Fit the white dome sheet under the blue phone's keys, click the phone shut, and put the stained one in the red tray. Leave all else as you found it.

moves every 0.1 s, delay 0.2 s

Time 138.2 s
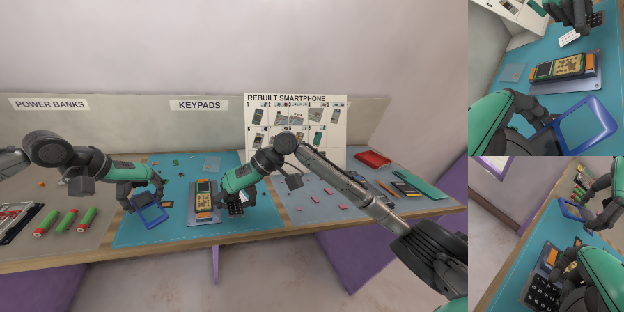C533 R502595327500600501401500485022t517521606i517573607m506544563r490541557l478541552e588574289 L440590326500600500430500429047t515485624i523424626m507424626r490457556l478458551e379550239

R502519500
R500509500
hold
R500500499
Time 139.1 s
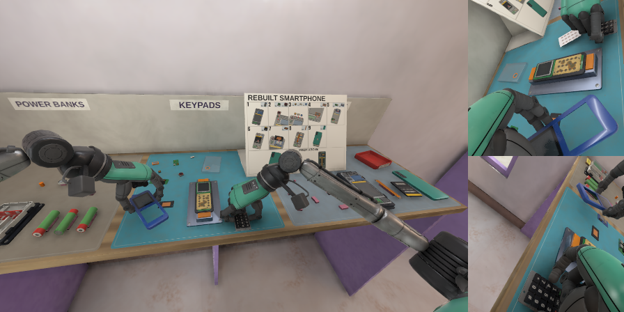C533 R506605325500600500401500485023t517521606i517573607m506545563r490543556l478542551e594575283 L441590326500600500430500429047t515485624i523424626m507424626r490457556l478458551e379550239

Rt500497500i500503500
R500500500t500496500m500499505r500499502l500499501
Rt499497500m500498507r500499506l501498505
Ri499501500m500499508r500499505l500498504
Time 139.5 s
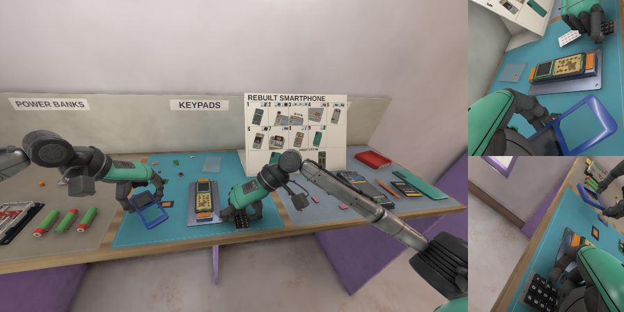C533 R506605325500600500401500485026t517519606i517576607m506545563r490542556l478542551e594575283 L441590326500600500430500429047t515485624i523424626m507424626r490457556l478458551e379550239

R500499500m500500505
R500495500r500500502l500500502
R500489500m500500502r500500502
R499478500m500500502r500500503
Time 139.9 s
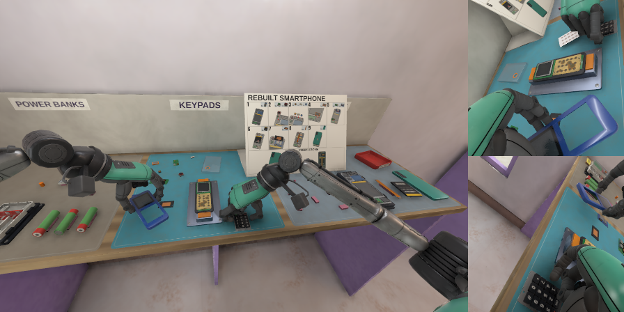C533 R506605325500600500401500485028t516517607i516577607m506543572r490541561l478540555e594575283 L441590326500600500430500429047t515485624i523424626m507424626r490457556l478458551e379550239

R494471502l500500502
R477478508r500500502
R460489515r500500502
R452496518m500500501l501500501
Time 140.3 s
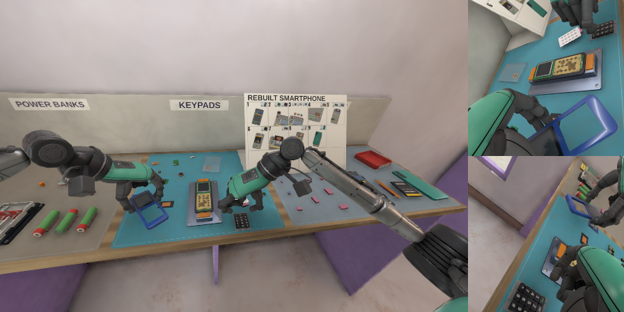C533 R503595326500600500401500485028t516517607i516577607m506543574r490540564l478540557e592573286 L440590326500600500430500429047t515485624i523424626m507424626r490457556l478458551e379550239

R452499517
R461504513
R472508510l500499501
R486511505
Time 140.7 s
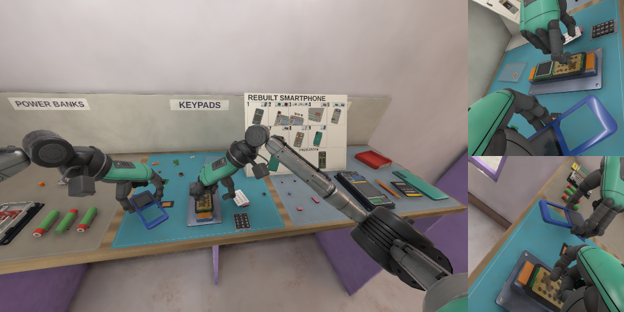C533 R484594333501600499401500484028t516517607i516577607m506543574r490540566l479540559e574576297 L441590326500600500430500429047t515485624i523424626m507424626r490457556l478458551e380550239

R496510501
R500506500
hold
hold
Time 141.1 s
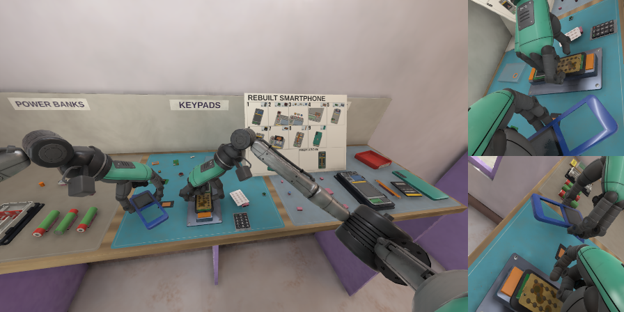C533 R478598335500600500401500485028t516517607i516577607m506543574r490540566l478539559e567577299 L441590326500600500430500429047t515485624i523424626m507424626r490457556l478458551e379550239

R500500500
Rt500502500i500498501
Rt501505500i501495501
hold
Rt501504500i501496500
Rt500499500i500499499
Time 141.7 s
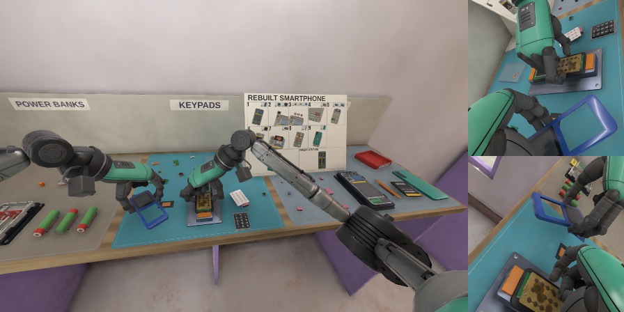C533 R478599336500600500401500485025t516519607i516575608m506543574r490540566l478539559e567577299 L441590326500600500430500429047t515485624i523424626m507424626r490457556l478458551e379550239

Rt500501499i500497498m500500498r500500498l501500499
R500500500i500496498m500500497r500500497l501500497
Rt500503499i500496499m500500497
Rt500504499i500497500m500500497r500500497l501500497
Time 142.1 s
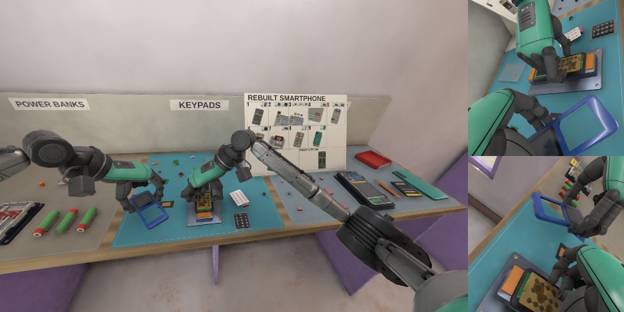C533 R478599336500600500401500485021t517521606i517571607m506543574r490540566l479539559e567577299 L441590326500600500430500429047t515485624i523424626m507424626r490457556l478458551e379550239

Ri500497500m500500497r500500497
Rt500503500m500500497r500500497l500500498
Ri500498500m500500497l500501498
Rm500501498r499501499l500501499
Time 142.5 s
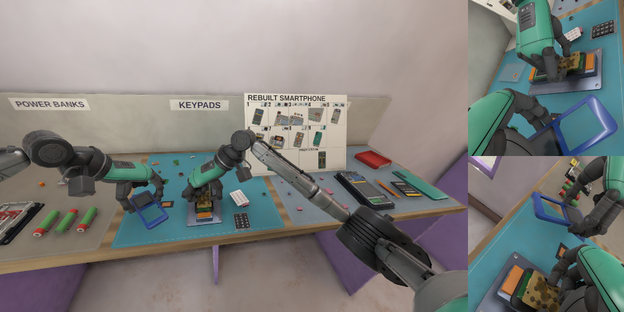C533 R478599336500600500401500485016t517524605i517568607m506543570r490540562l479539556e567577299 L441590326500600500430500429047t515485624i523424626m507424626r490457556l478458551e379550239

Rm500501500l500501500
Rt500499500i500499500m500500502r500501501l500500501 Lt502480497i500509499m499510497
Rr500500502l500500502
Rm500500502r500500502
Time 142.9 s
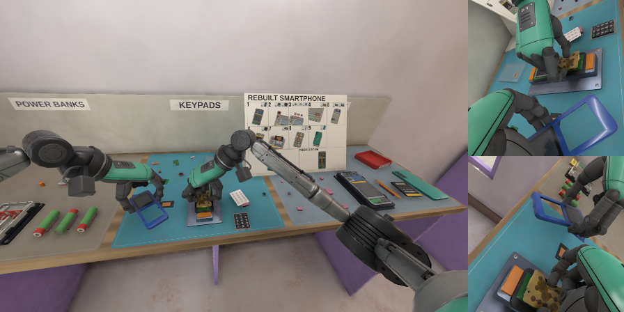C533 R478599336500600500401500485015t517526606i517567607m506544567r490541560l479540554e567577299 L441590326500600500430500429047t515485624i523424626m507424626r490457556l478458551e380550239

R500499500m500500502r500500502l500500502
R500496500m500500502
R502492500r500500501
R508489499m500500501l501499501
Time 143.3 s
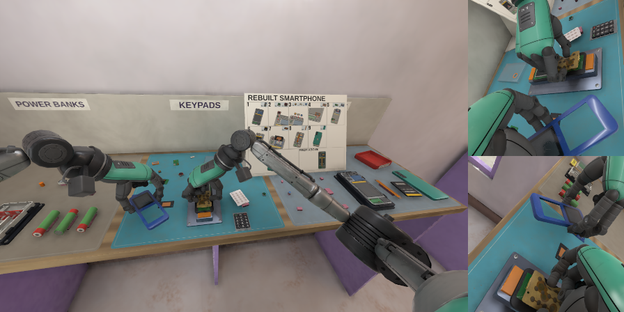C533 R478599336500600500401500485016t517524606i517567607m506544570r490541562l478540556e567577299 L441590326500600500430500429047t516486624i524424626m506424625r490457556l478458551e380550239

R517488498m500500501r500500501
R531492497
R542497497
R547499497e539492484
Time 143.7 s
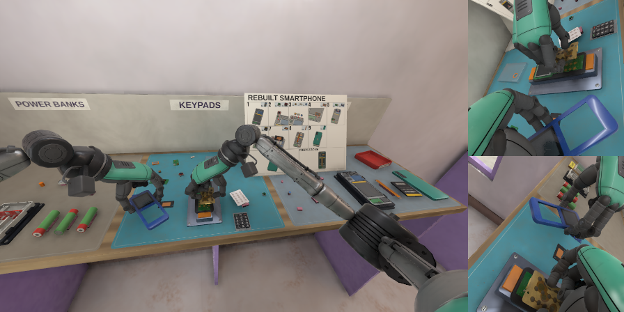C533 R482594335500600500401500485016t517524606i517567607m506544571r490541564l479539558e570576299 L441590326500600500430500429047t516486624i524424626m506424625r490457556l478458551e380550239

R548500497
R549500497m500500501
R549501497
R548502497
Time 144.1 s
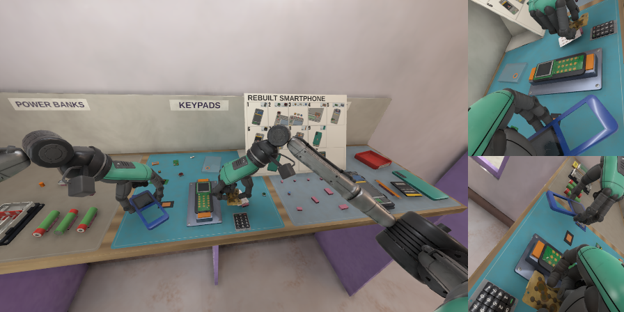C533 R501594334500600501401500485016t517524606i517567607m506544572r490541564l479539558e586573292 L440590326500600500430500429047t516486624i524424626m506424625r490457556l478458551e379550239

R544506497
R529516498 Lt500480497
R513526499
R503524500
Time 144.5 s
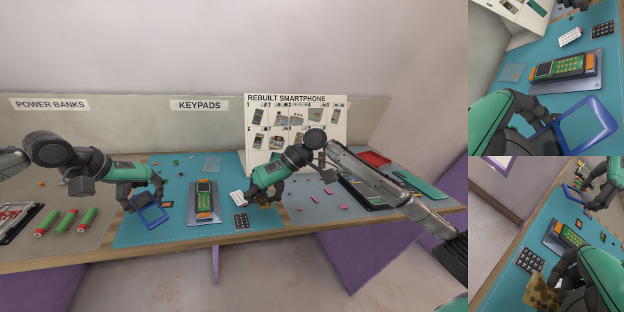C533 R522595333499600500401499485016t517524606i517567607m506544573r490541564l479539558e601567281 L440590326500600500430500429047t516486624i524424626m506424625r490457556l478458551e379550239

R500516500
R500508500
hold
hold
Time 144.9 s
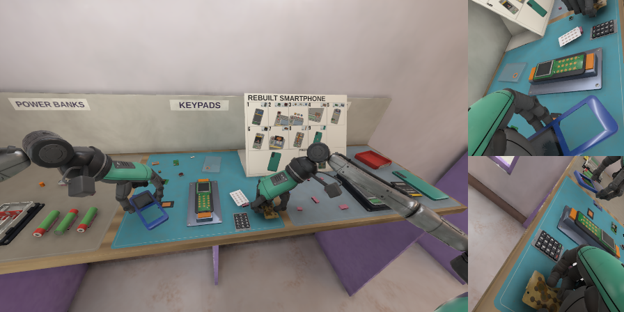C533 R525604332500600500401500485016t517524606i517567607m506544573r490541564l479539558e604567278 L441590326500600500430500429047t515486624i524424626m506424625r490457556l478458551e380550239

hold
Ri500500501
Ri500499500
Rt500499500i500501500
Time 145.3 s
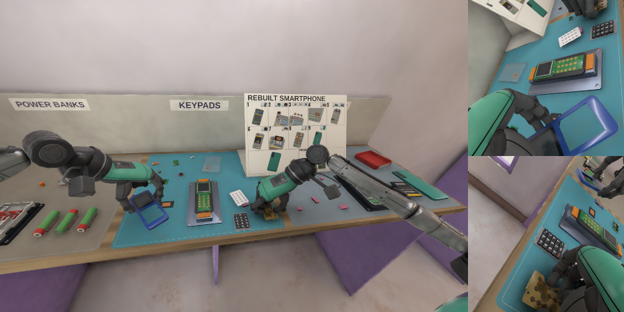C533 R525605333500600500401500485016t517524606i517567607m506544573r490541564l479539558e603567278 L441590326500600500430500429047t515486624i524424626m506424625r490457556l478458551e379550239

Rt500498500i500502499
Rt500497500i500503499
Rt500497500i500503500
Rt498493500i499507500r500500501l500500501
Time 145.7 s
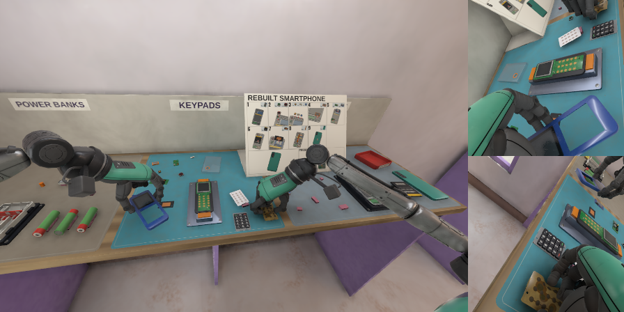C533 R525605333500600500401500485019t517523606i517569607m506544573r490541564l479539558e603567278 L441590326500600500430500429047t515486624i524424626m506424625r490457556l478458551e379550239

Rt498493501i499508500m500500501
Rt500497500i499504500r500500502l500500501
Rt501501500m500500501l500500501
R500498499m500500501
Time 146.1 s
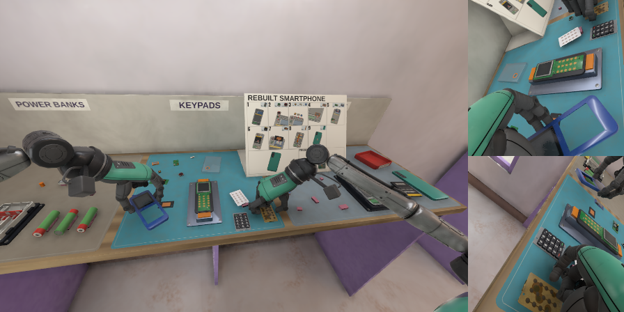C533 R525605333500600500401500485029t515516607i516577607m506544573r490541565l479539559e603567278 L441590326500600500430500429047t515486624i524424626m506424625r490457556l478458551e379550239

R500493499
R497487502500497500500
R491481505500493500500
R481484511500489500500
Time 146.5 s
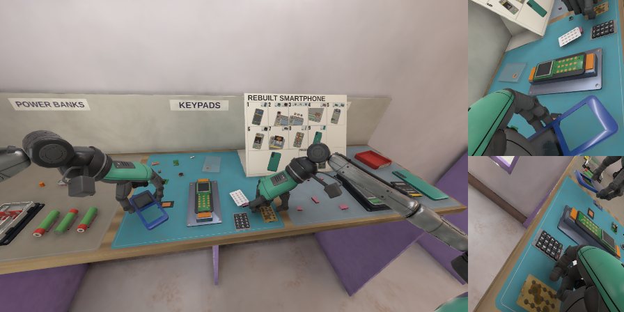C533 R525603332500600500401500484028t516517607i516577607m506544574r490541566l479539559e603567278 L441590326500600500430500429047t515486624i524424626m506424625r490457556l478458551e379550239

R468492519500486500500
R462498522500485499500
R464499521500486499500
R473500516500489500500
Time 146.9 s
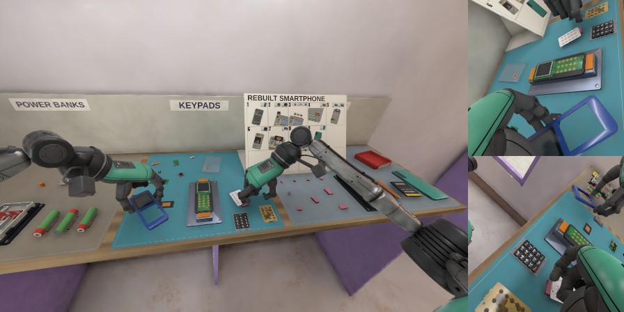C533 R515598339500600500406500467028t516518607i516577607m506544574r490541566l479539559e592571288 L440590326500600500430500429047t515486624i524424626m506424625r490457556l478458551e379550239

R482502509501493501500
R491503504501497500500
Lt501480497i498510498m501509498
hold
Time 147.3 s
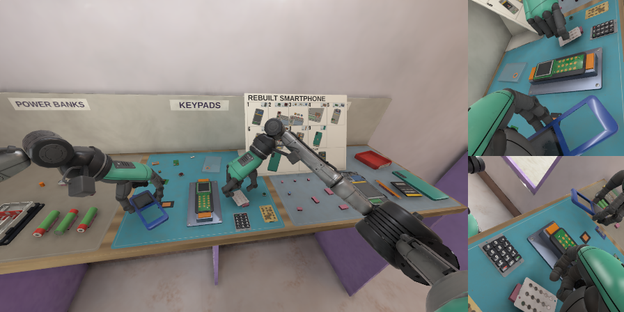C533 R504599345500600500411500454028t516518607i516577607m506544574r490541566l479539559e576572298 L441590326500600500430500429047t515486624i524424626m506424625r490457556l478458551e380550239

R500499500
hold
hold
R500507500
R500513500
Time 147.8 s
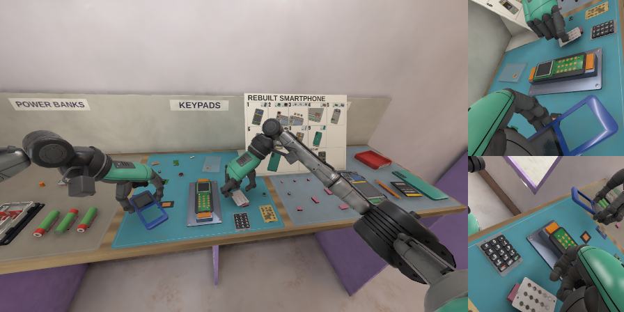C533 R504599345501600500411501454028t516518607i516577607m506544574r490541566l479539559e575572299 L441590326500600500430500429047t515486624i523424625m507424625r490457556l478458551e379550239

R500513500
R500509500
hold
R500501499
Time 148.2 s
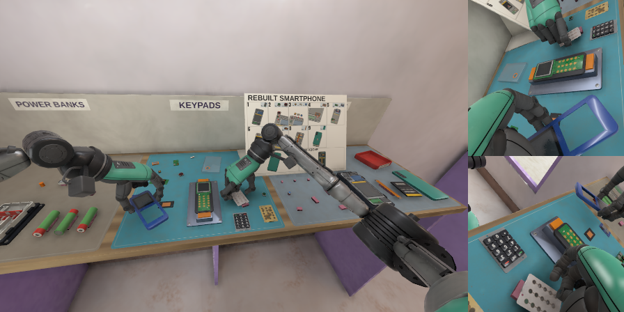C533 R504603345501600500411500454028t516518607i516577607m506544574r490541566l479539559e575574298 L441590326500600500430500429047t515486624i523424625m507424625r490457556l478458551e379550239

hold
hold
Rt500503500i500497500
Rt500501500i500499500
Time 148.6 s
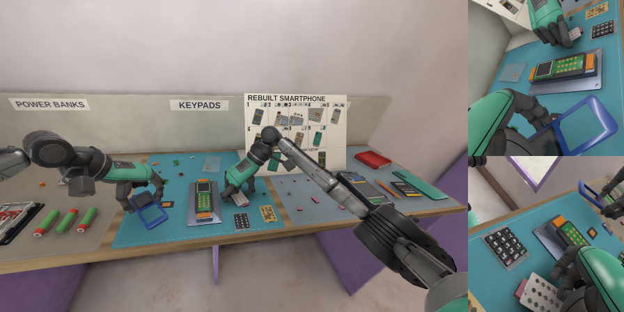C533 R504604345501600500411500454027t516518607i516576607m506544574r490541566l479539559e575574298 L441590326500600500430500429047t515486624i523424625m507424625r490457556l478458551e379550239

Rt500503499i500498499m500500498r500500498l500500498
Rt500503499i500497500m501500500r500499500l501500500
Rt500501500i500498500m500500499r500500499
Ri500499501m500500501r500500501l500500501
Ri500499500
Rt500501500i500498500m500500498r500500498l500500498
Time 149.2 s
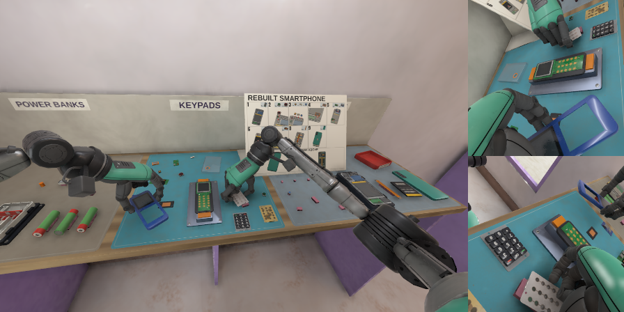C533 R504604345501600500411500454022t516521606i517573607m507544574r490540565l479539559e575574298 L441590326500600500430500429047t515486624i523424625m507424625r490457556l478458551e379550239

Ri500499500m500500501r500500501l501500500
Rt500503499i500498499m500500499r500500499l500500499
Rm500500498r500500498l500501499
Rt501502500m500500497l500500498
